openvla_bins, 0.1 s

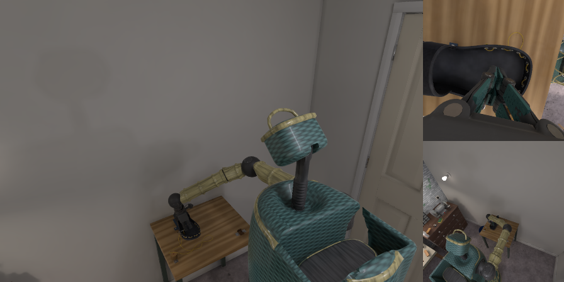R -149 536 1648, 26 82 51, 36 40 -84, 1. Camera 1313, -5 -89 -45

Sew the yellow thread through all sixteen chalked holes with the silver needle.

127 129 127 127 128 129 0
